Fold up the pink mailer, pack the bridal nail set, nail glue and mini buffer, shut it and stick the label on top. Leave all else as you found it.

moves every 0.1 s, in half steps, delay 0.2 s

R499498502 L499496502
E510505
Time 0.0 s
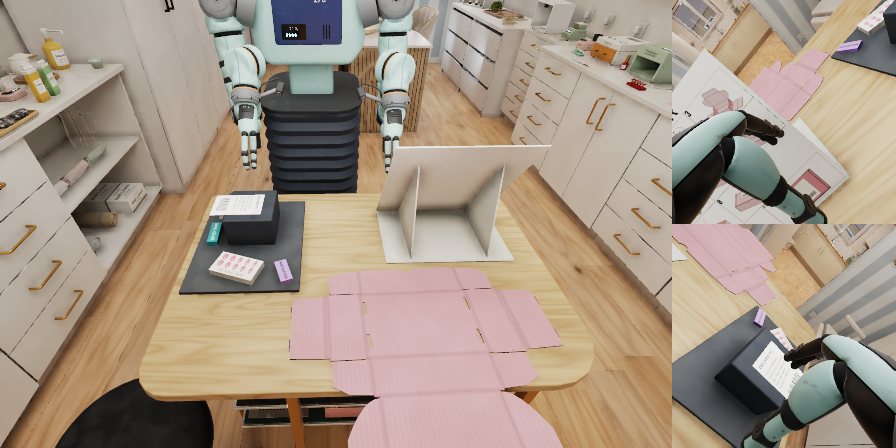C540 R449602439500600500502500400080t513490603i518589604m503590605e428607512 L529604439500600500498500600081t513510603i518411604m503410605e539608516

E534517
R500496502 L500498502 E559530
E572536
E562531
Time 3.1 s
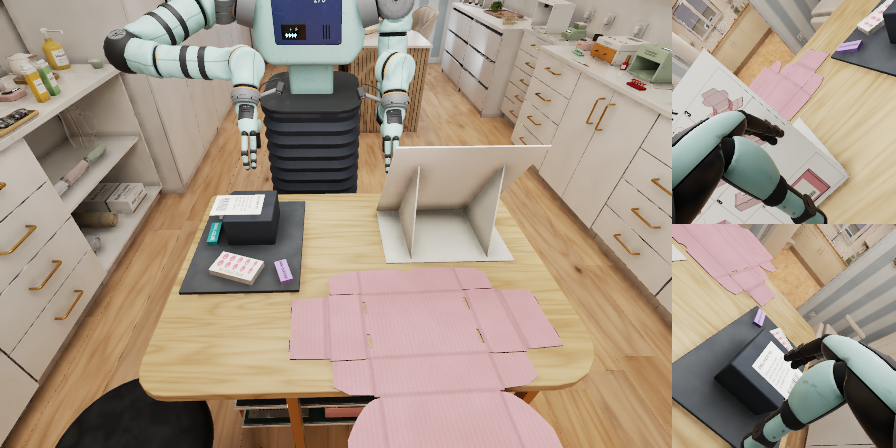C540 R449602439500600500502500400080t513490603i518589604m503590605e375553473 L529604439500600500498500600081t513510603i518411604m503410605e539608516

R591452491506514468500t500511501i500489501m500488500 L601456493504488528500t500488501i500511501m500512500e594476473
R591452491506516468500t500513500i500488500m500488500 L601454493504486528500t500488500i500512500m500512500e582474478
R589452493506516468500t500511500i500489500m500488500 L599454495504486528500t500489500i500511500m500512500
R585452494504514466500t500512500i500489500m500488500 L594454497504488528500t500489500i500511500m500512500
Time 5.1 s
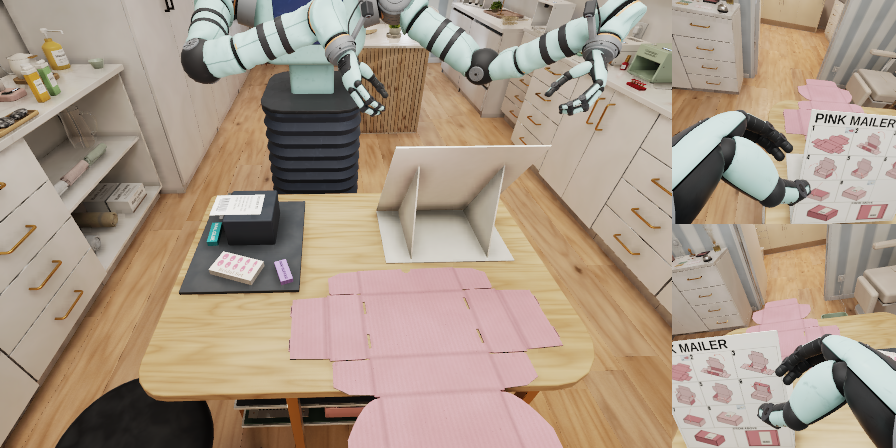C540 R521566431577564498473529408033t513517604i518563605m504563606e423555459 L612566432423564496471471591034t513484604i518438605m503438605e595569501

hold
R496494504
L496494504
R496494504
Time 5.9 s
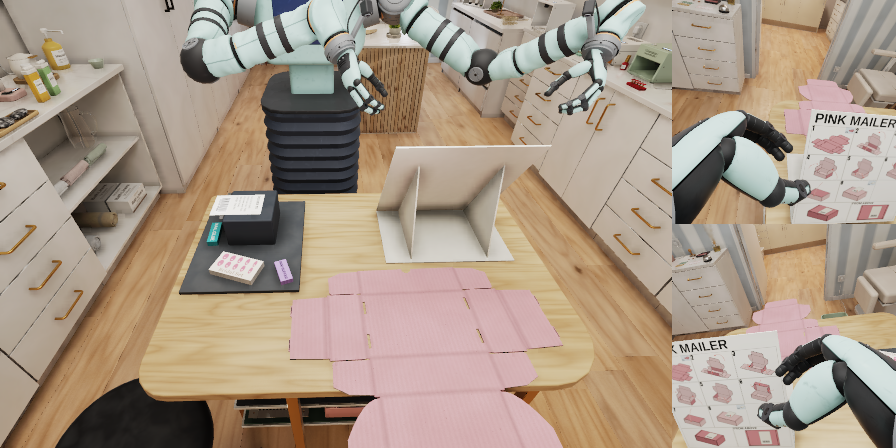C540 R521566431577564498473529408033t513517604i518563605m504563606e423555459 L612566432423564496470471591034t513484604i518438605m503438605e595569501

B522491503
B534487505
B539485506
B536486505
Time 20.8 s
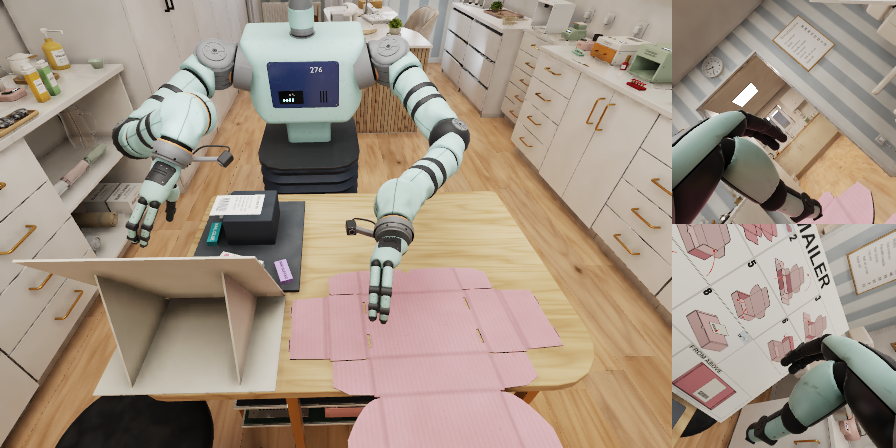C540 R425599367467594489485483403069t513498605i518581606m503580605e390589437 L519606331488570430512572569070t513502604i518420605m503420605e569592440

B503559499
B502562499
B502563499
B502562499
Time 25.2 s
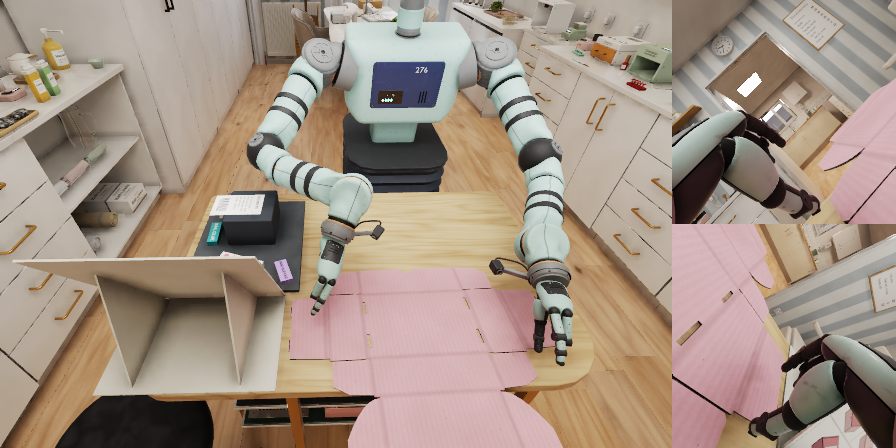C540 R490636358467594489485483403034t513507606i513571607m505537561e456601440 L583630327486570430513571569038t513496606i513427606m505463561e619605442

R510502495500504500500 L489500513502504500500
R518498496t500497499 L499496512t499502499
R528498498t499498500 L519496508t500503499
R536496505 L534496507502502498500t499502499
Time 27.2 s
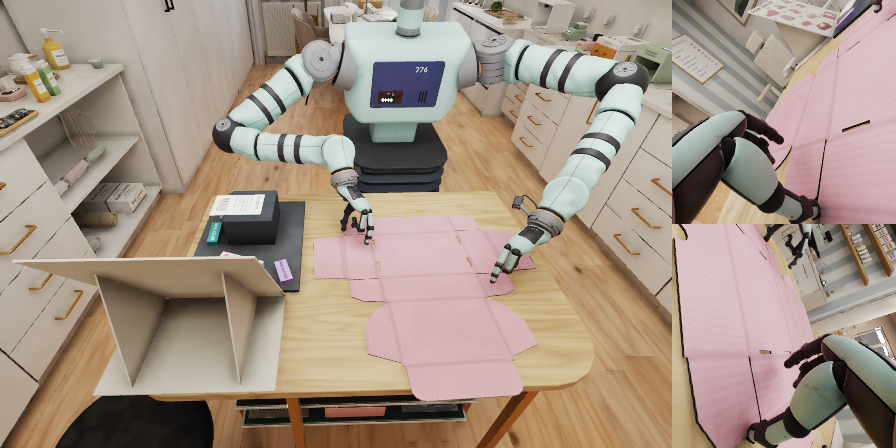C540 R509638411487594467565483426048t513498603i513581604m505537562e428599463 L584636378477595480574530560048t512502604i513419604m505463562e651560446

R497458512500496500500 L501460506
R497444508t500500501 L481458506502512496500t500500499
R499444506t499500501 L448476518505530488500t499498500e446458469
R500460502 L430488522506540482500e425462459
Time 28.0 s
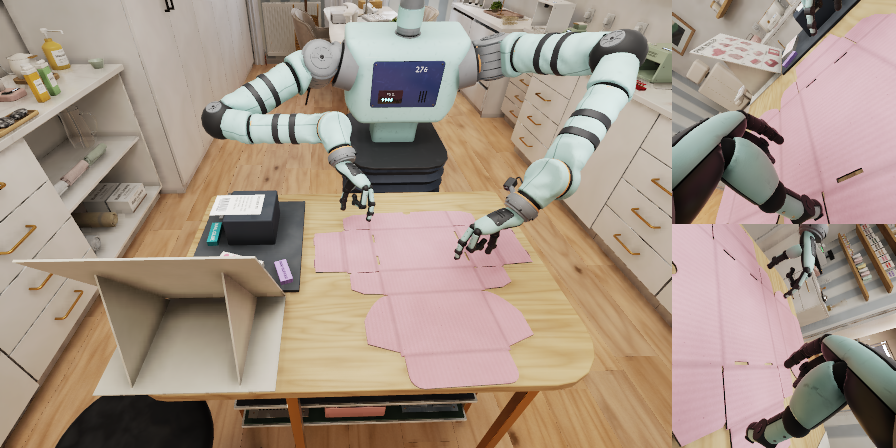C540 R509626414489594467568483429048t513498604i513581604m505537562e425590461 L565630387491600496596510524049t513502604i513419604m505463562e631544437

L441502535505534486500
L461502529503522490500
L485498515500508496500
L499498506
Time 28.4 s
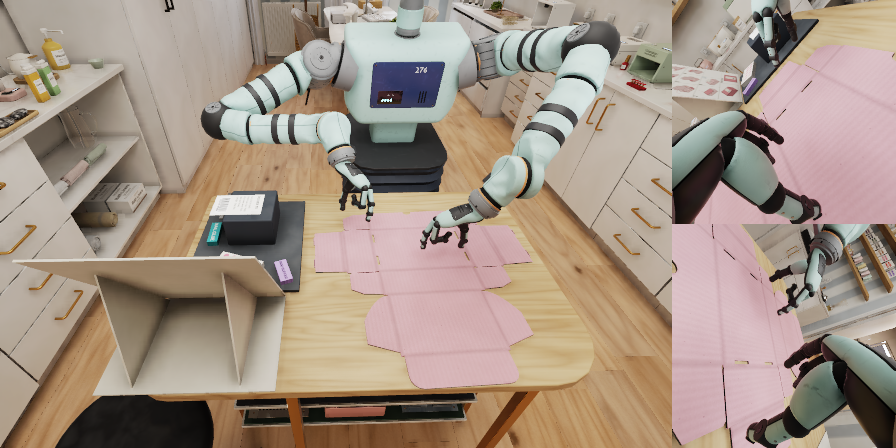C540 R509626414489594467568483429048t513498604i513581604m505537562e425590461 L554630392500600500600500504048t513502604i513419604m505463562e616541433

hold
hold
hold
hold
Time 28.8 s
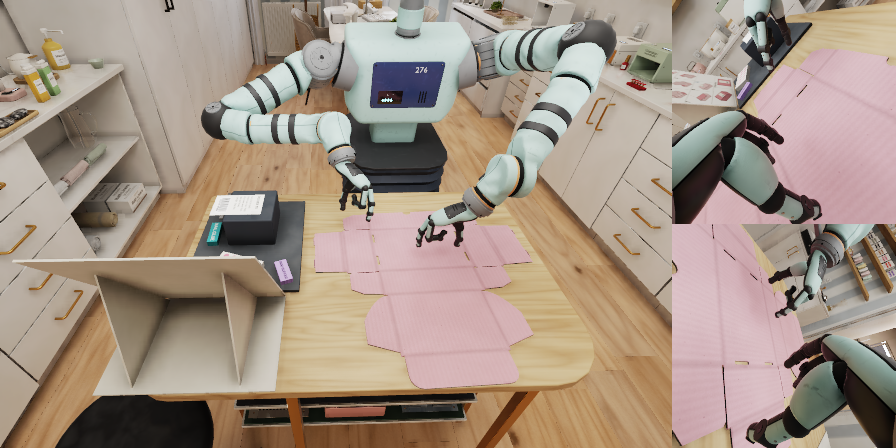C540 R509626414489594467568483429048t513498604i513581604m505537562e425590461 L554631393500600500600500504048t513502604i513419604m505463562e615541433

R504496502 L504496502
hold
hold
hold
R502496502 L502496502
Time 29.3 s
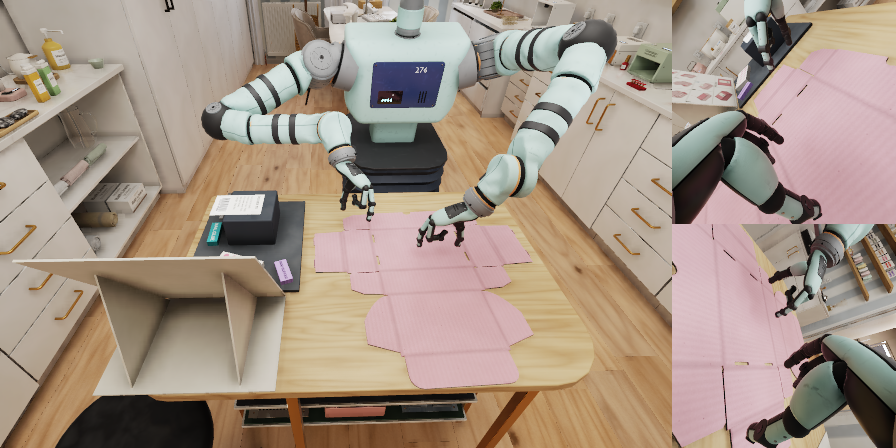C540 R509626414489594467568483429048t513498604i513581604m505537562e426590461 L554630393500600500600500504048t513502604i513419604m505463562e616541434

R502484502e503500508 L502484502e496494502
R502466502498500500500e505492516 L502464502e495478508
R502452504e506478519 L500450504e495468512
R502446504e507470517 L499446506e495466512
R502444502e507466515 L502444504e495464512
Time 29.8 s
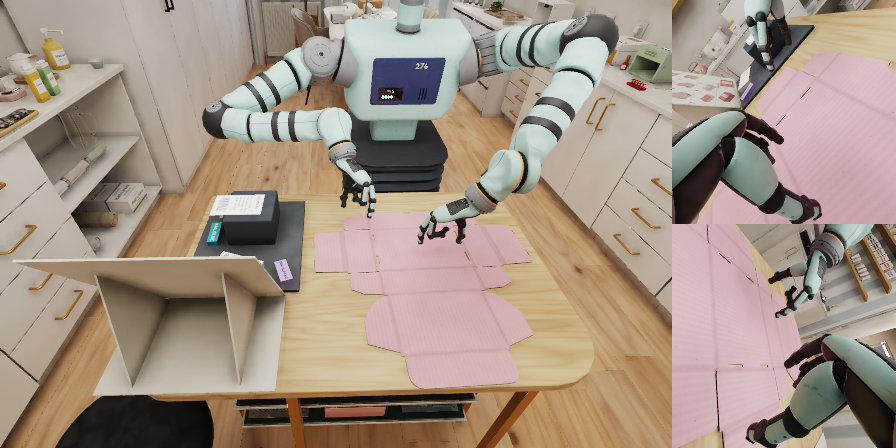C540 R510621414489593466568482429048t513498604i513581604m505537562e426587464 L554625392500600500600500504048t513502604i513419604m505463562e615535435

R500452500e507468515 L502452502e493468509
R500460500e507472515 L502462500e493476507
R502470500e507478515 L502472500e495484506
R502486502502500500500e507492515 Le496498502
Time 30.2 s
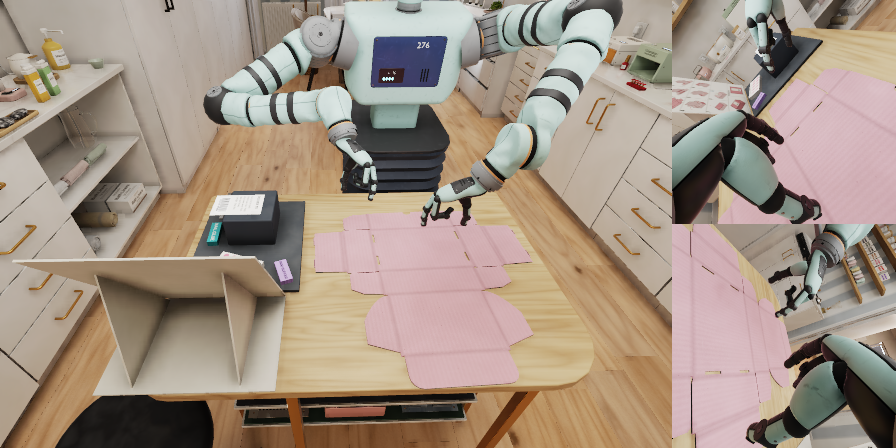C540 R509609414489593466568482429048t513498604i513581604m505537562e428579467 L554614393500600500600500504048t513502604i513419604m505463562e614527438

hold
L502498502500500500500
L500496500
hold
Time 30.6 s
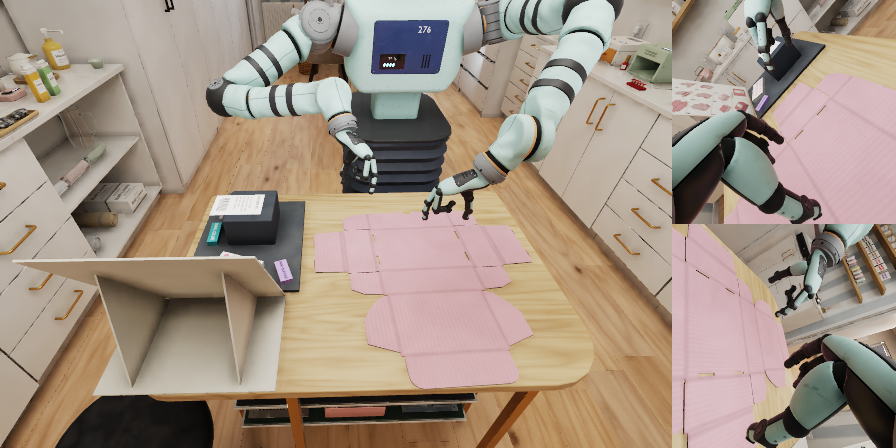C540 R509607414489594467568483429048t513498604i513581604m505537562e429579469 L554612393500600500600500504048t513502604i513419604m505463562e614527438

Ri500499499 L502496502
R527508512502506496500t500504495i500493492 L502524502
R562528523507514491500t500510489i500488488 L502564498500498500500
R580540529509520487500t500511488i500489489 L503586494500496500500
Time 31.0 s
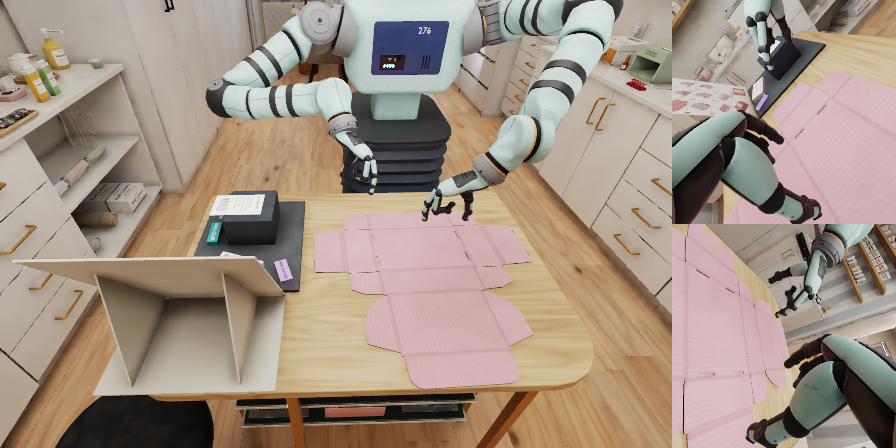C540 R510608414489594467568483428047t513498604i513580604m505537562e431581468 L554613392500600500600500504048t513502604i513419604m505463562e614529438

R584542529509522485500t500508495i500501500 L501592494500496502500
R584542531509520487500t500507499i500494499m500500498 L500580496498496502500
R581540533509520487500t500499499i500499498m500499500 L500560500
R579540533509522485500t500502499i500497499m500500499 L500542504
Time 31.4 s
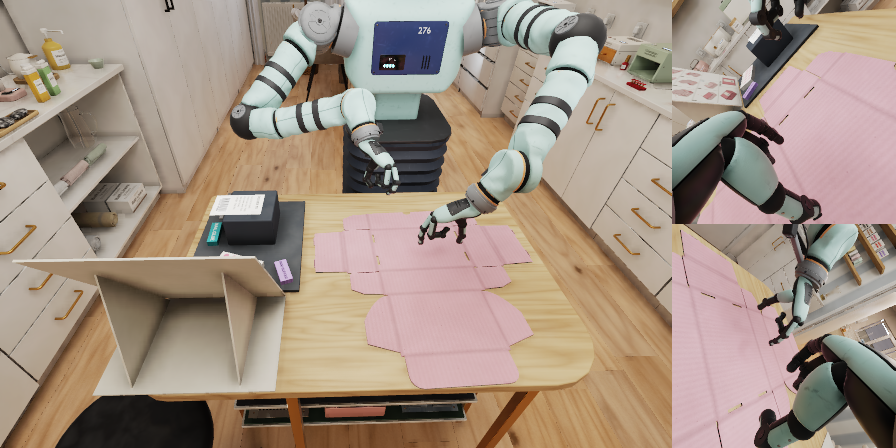C540 R528617420495597476554482418031t513509593i513571595m505537562e449598466 L554632391500600501600500506048t513502604i513419604m505463562e611545436

R579540533511520485500t500509498i501492498m500500499e583550515 L500530504
R570542528509516489500t500501498i500501499m500500501e569536516 L500520504
R556548521507514491500m500500501e551528518 L502522502
R535552515505510492500t500495498e527516516
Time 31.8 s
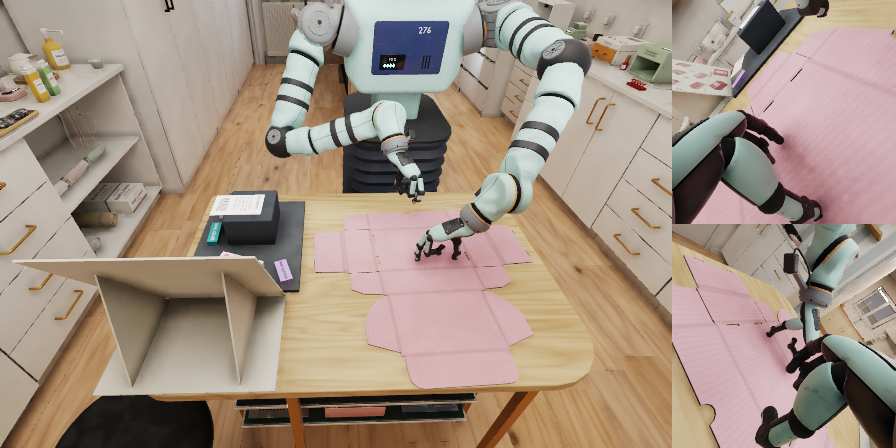C540 R546627428502599484539484409023t513515593i513564593m505537561e467610470 L554639391500600499600500507049t512503603i512419604m505463562e609550436

R513556509 Lt501498500
R502538504
R500514502 Lt501498500i500501501
hold
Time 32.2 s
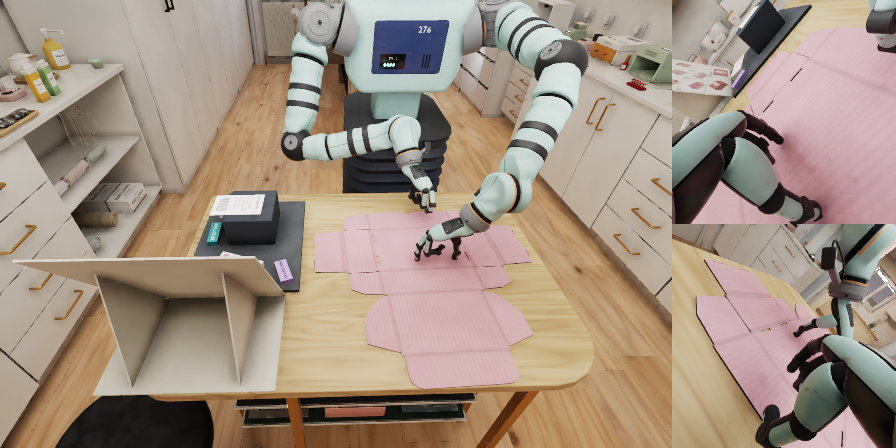C540 R552639431504599486533486407028t513511591i513568592m505536562e470612473 L554639391500600499600500507049t513503603i513419604m505463562e609551436

hold
Lt501498500
hold
R498498496
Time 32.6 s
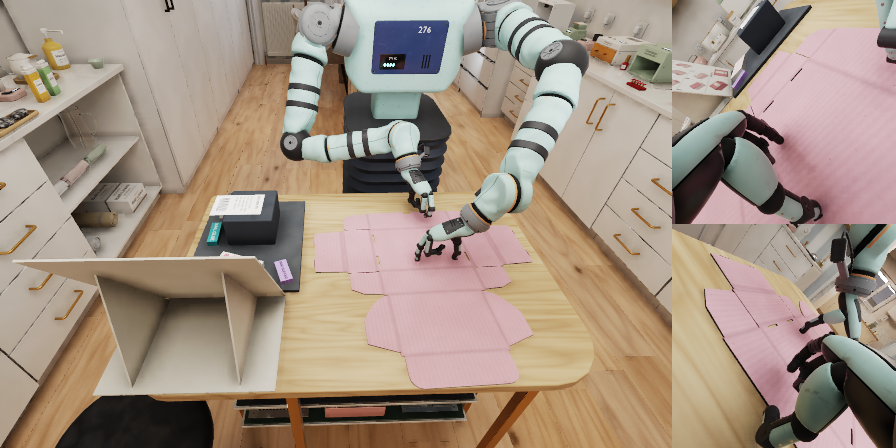C540 R552640432505599486533485407028t513511590i513568592m505536562e470613473 L554639390500600499600500507049t513503603i513419605m505463562e609551436

R497498494 Lt501497500
Li500502500
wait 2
R502508498
R504518496 Lt501497501
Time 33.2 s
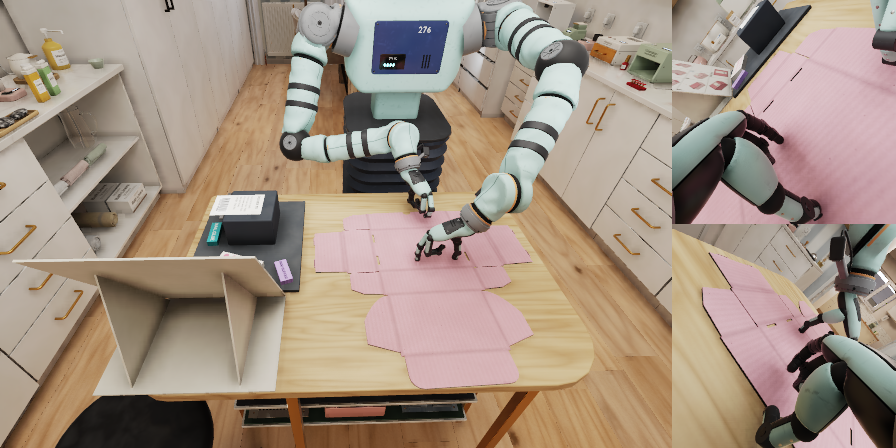C540 R552640431505599486533485407028t513511590i513568592m505536562e470612473 L554639390500600499600500507049t513503603i513419604m505463562e609551436

R503512492 Li500503501
R501502486
R502502482
R502502482 Lt501496500
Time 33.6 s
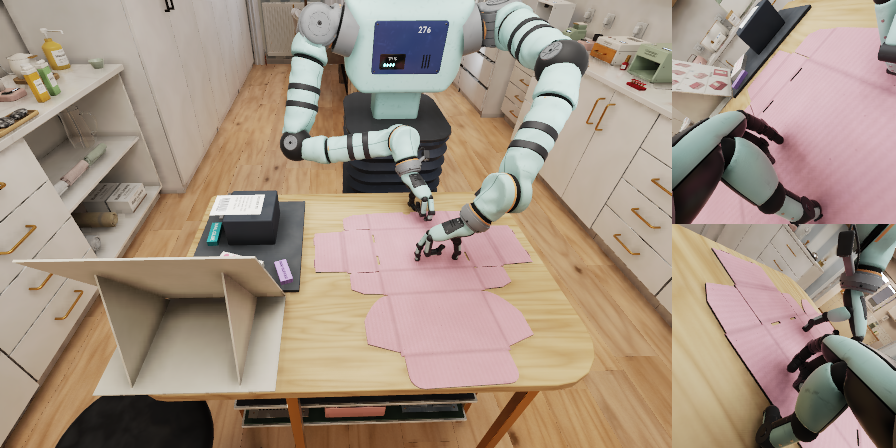C540 R553642430505599486533485407028t513511590i513568592m505536562e470612472 L554639391500600499600500507049t513503603i513419604m505463562e609551436

R501500486
R501500490 Lt501495500
R501496492t499503500 Lt502496500
R501490492t499504499 Lt502496500
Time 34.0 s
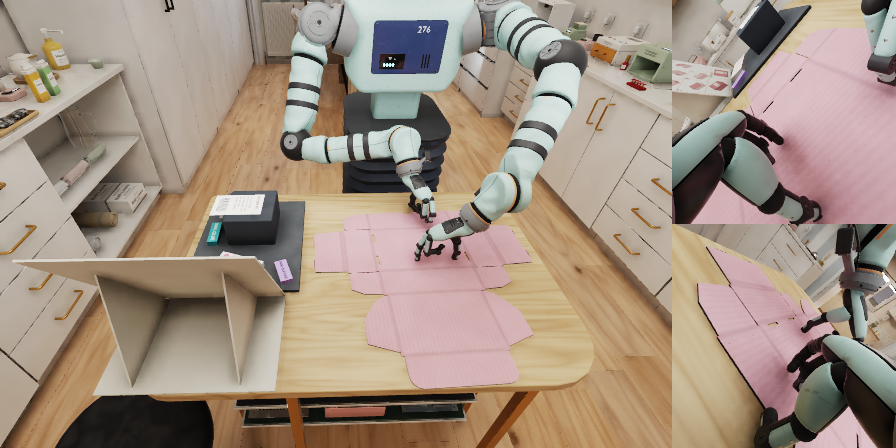C540 R553642429505599487533486407031t514508591i513568592m505536562e470612472 L554639391500600499600500507049t512503603i512419604m505463562e609551436

R501484490 Lt502495500
R501480490t499505498e501494490 Lt501495500
R501476486t498506498e503492486
R501472484t498507497 Lt500495500i500504501
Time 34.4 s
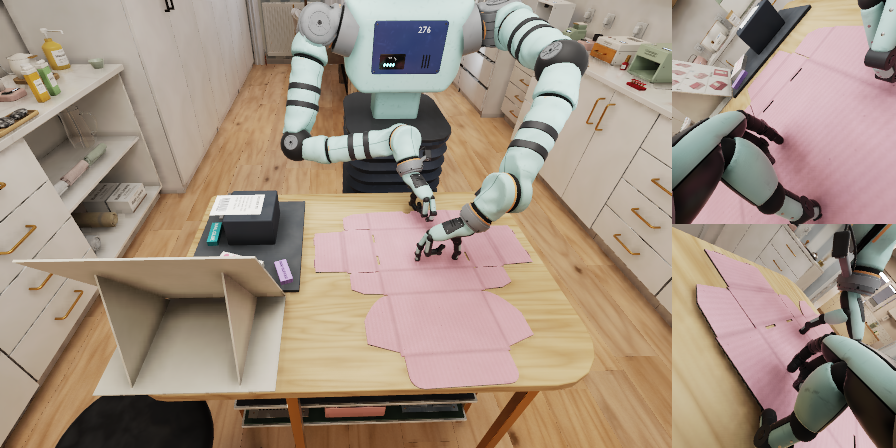C540 R553640428505599486533486407031t514508592i513568592m505536562e471611471 L554639391500600499600500507049t512502603i512419604m505463562e609551436

R500470478 Li501504501
R500472478
R499492506t500499500 Lt500495500
R497514530t501497501 Lt499495500
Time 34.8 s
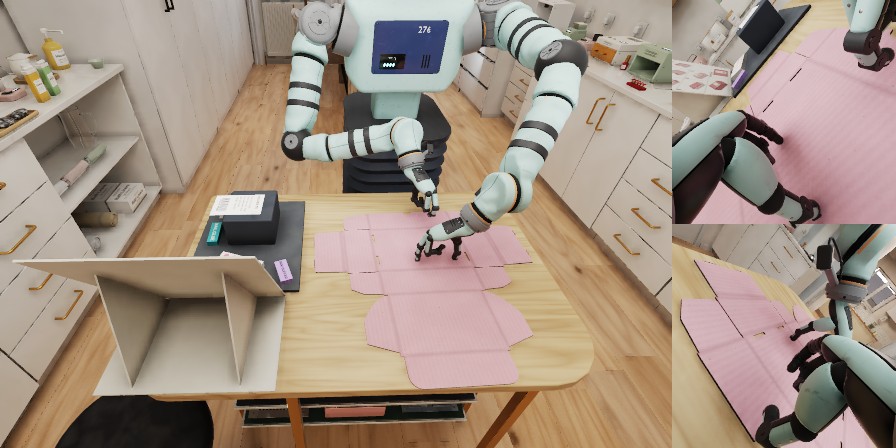C540 R553634425505599486533485407025t512514590i513568592m505536562e472610469 L554639390500600499600500507049t512502603i513418604m505463562e609550436

R496536528 Lt498495500i500505500
R497548514e489504509
R499532492e495496494
R502506478t500499500e501492486 Lt499495500i501506501
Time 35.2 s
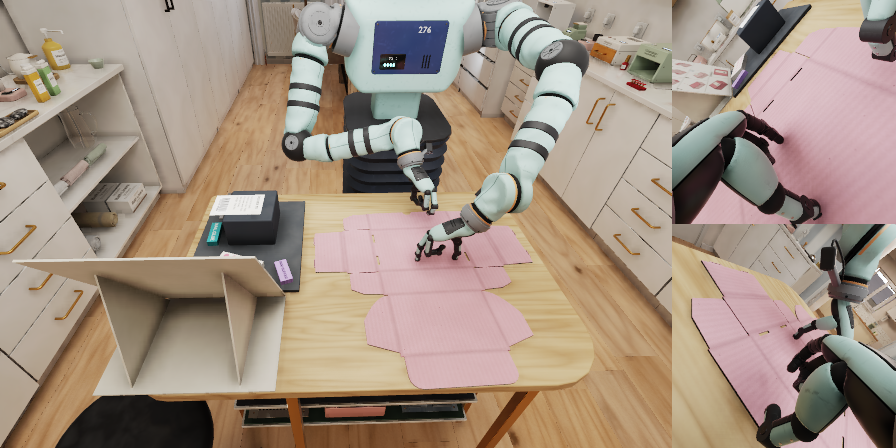C540 R553641430505599486533485407027t513512590i513568592m505536562e470612472 L554639390500600499600500507049t512502604i513418604m505463562e609551436

R502490480
R502480482
R502470482t498504499
R502464478t497506498 Lt500494500
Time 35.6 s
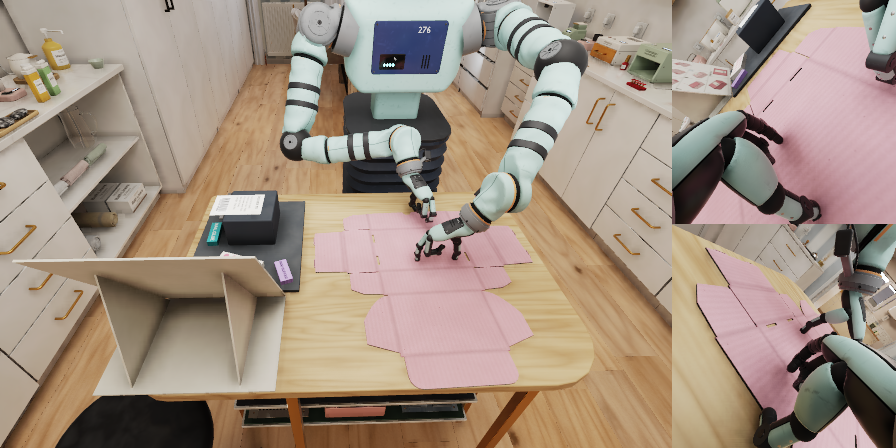C540 R553640428505599486533486407032t515507592i513568592m505536562e470611470 L554639391500600499600500507049t512502604i512418604m505463562e609551436

R502464474 Li501507502
R502468474 Lt501493500
R500468474t500500499 Li501507502
R500466472t501501500i500497500e506484476 Lt500492500
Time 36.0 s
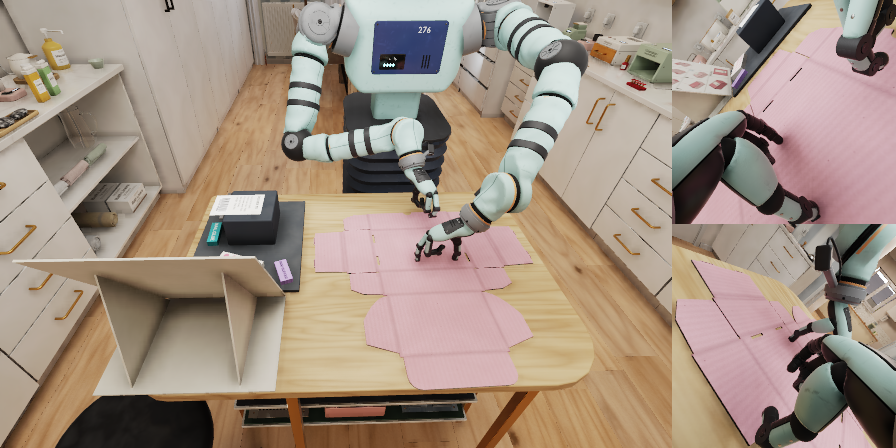C540 R553633423505599486533486407027t512512590i513568592m505536562e472610467 L554639390500600499600500507048t511502604i513419604m505463562e609550436

R500476472t501501500i500497499e504484476
R499488470t501507499i501492498m500500498 Lt500492500
R499496468t501504500i501496500m500501500 Lt500491500i501508501
R501502468i500496500m500500499
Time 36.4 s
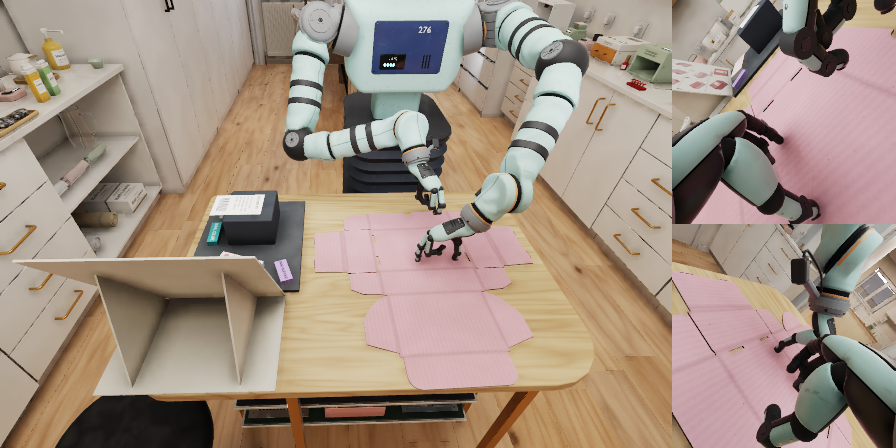C540 R554628418505599486533486407025t513513590i513565591m505536562e473606463 L554639390500600499600500507048t511501604i512418605m505463562e609550436

R499510468t501508499i501492498m500500498 Lt501490500
R499514468t500501501i500496501m500500501
R499520470t500501501i500496501 Lt501489500i501509501
R500522474t501501501
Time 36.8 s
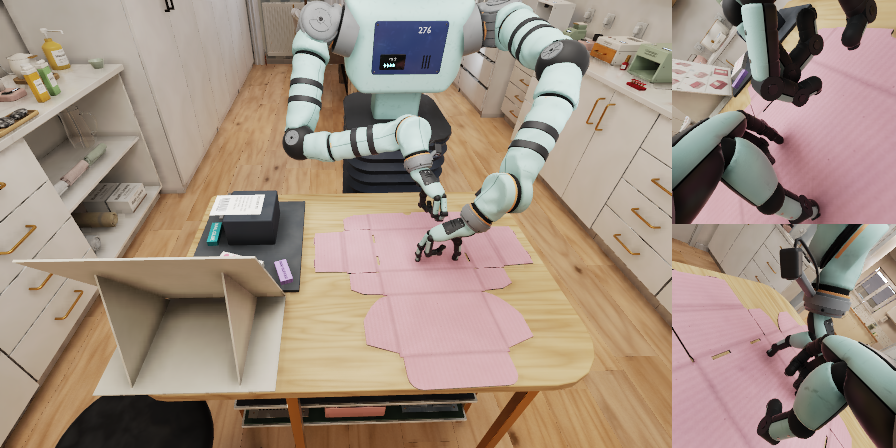C540 R554630410505599486533486407013t514521590i515557590m505537560e474604460 L554639390500600499600500507048t511501604i513418604m505463562e609550436

R499514484t501503500 Lt501489500
R498500498t500501500i500501500 Li501510501
R497482514
R498468526t500497500i500503500e498502504
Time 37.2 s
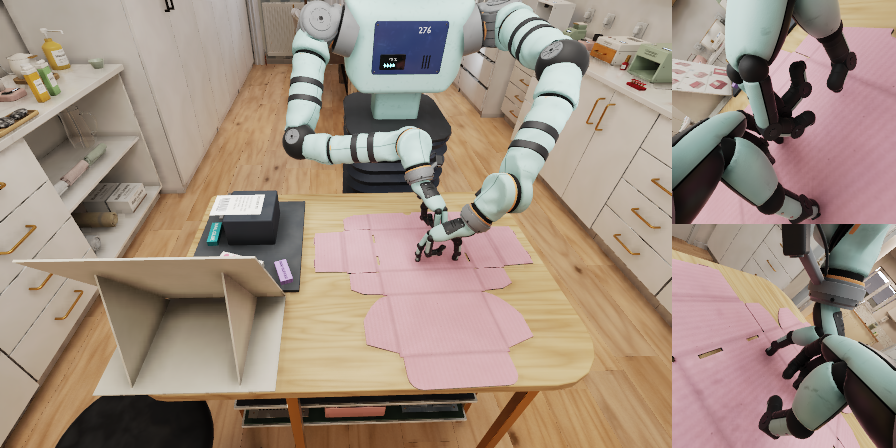C540 R554633407505599486533486407012t514522591i514556592m505537562e474604459 L554639390500600499600500507048t512501604i513418604m505463562e609550436

R499460532t500497500i500504500e500502504
R493460532502498500500i500503500e497504506 Li501511501
R463470529506486503500t499493500i499507499e459494505
R431482528507472507500t498490501i498511501e417480505
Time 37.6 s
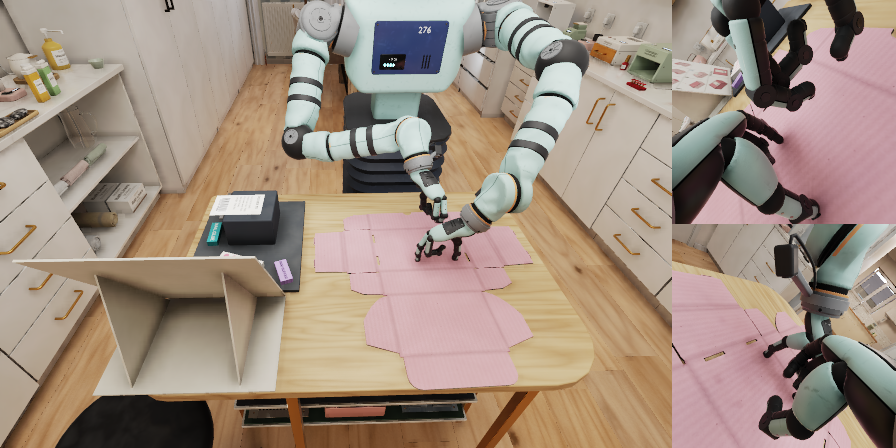C540 R553625413505599486534486407017t514519591i514560592m505537562e473604461 L554639390500600499600500507048t512501604i513418604m505463562e609550436

R415486527509466507500t499487505i499513505e401468507
R413488527511466507500i499510506e399458511
R416492525511466507500i500505504 Li501511502
R416494523510464505500t500497502
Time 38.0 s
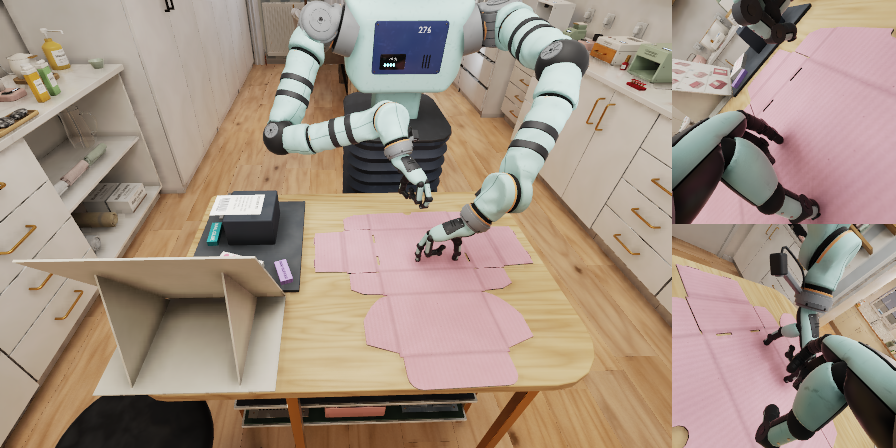C540 R538622419503600492552492415033t513508594i513572595m505537562e453598463 L554639390500600499600500507048t512501604i513419604m505463562e609550436

R414498523508464505500
R412502522506464503500 Lt501489500i501511501
R412506518504464502500
R412508516502464502500e431444554
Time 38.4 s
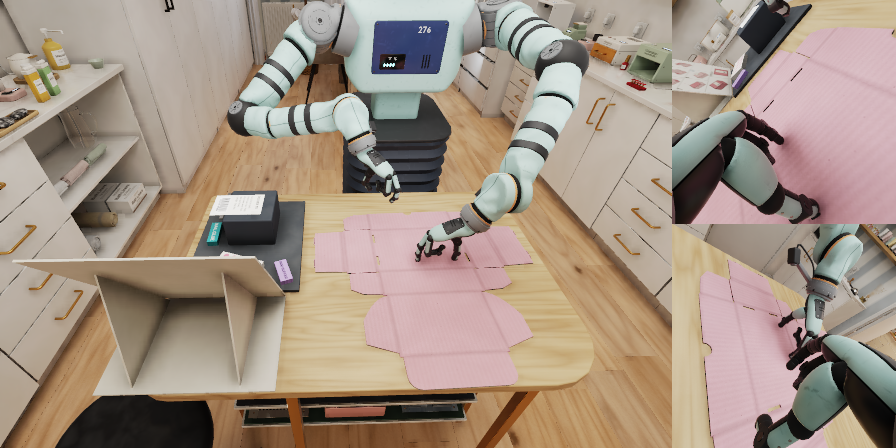C540 R517621426501600498576498435039t513504596i513574597m505537562e432586471 L554639390500600499600500507047t511501604i513419605m505463562e609550436

R412510516502464500500e441446555
R418510515502468500500
R449506508502480500500
hold
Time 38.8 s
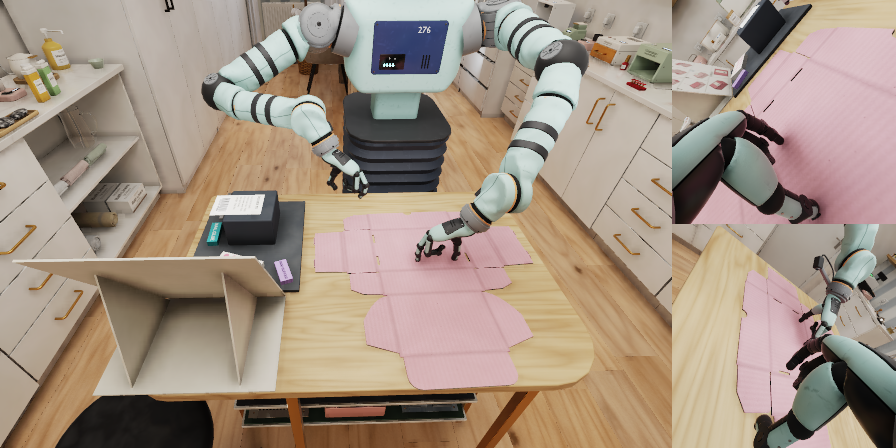C540 R500623430500600499589499454039t513504597i513574597m505537562e419574483 L554639390500600499600500507047t511501604i513420604m505463562e609551436

L501522506502500500500
hold
R500498498500500500500
hold
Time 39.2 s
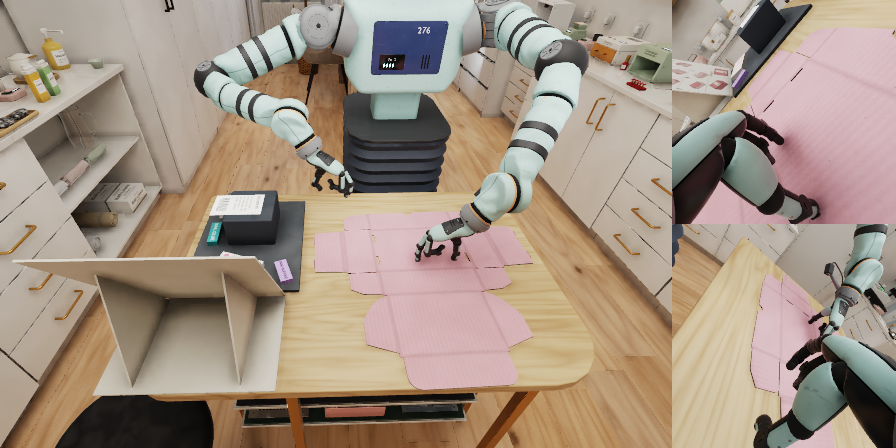C540 R496624431500600499591499460039t513504597i513574597m505537562e418573484 L554639390500600500600500507047t511501604i512420604m505463562e609550436

hold
Li501510501
hold
R502500500
R504502500
hold
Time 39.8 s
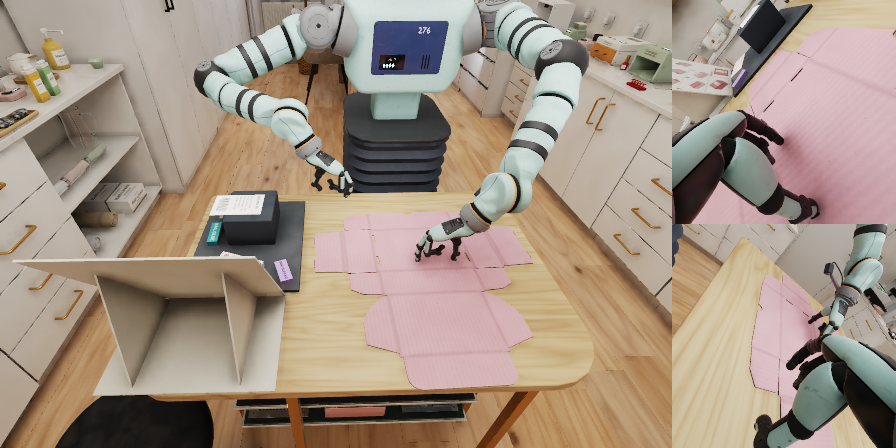C540 R496624431500600499592499460039t513504597i513574597m505537562e418573484 L554639390500600499600500507046t511500604i512420604m505463562e609550436

R502498500 Li502509501
L502522504
hold
R524504500500510500500t500504495i500495494
R564510502498526498500t500505494 Li501509502
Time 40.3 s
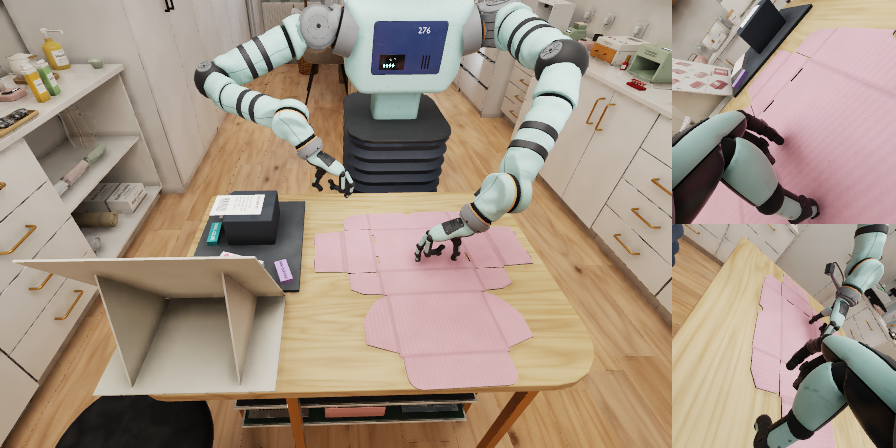C540 R496624431500600499592499460039t513504597i513574597m505537562e418573484 L554639390500600500600500507046t511500604i513420604m505463562e609550436

R592512502494538495500t500505495i500496495
R600514503494542495500t500504497i500497498e572602482
R600514501495542494500t500505499i501496499m500500499
R600512501493542493500t500501500i500499500m500499500
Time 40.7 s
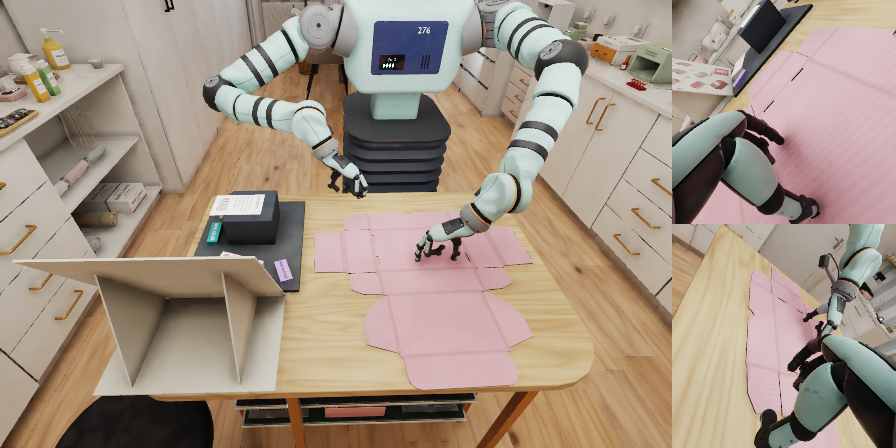C540 R511627431502600497581497441031t513509591i513569591m505537562e429589479 L554639390500600500600500507046t511500604i513420605m505463562e609551436

R600514503492542495500
R600514503492544495500t500499500 Li501508501
R598514503492542495500
R594516504494540495500m500501500 Li501508500
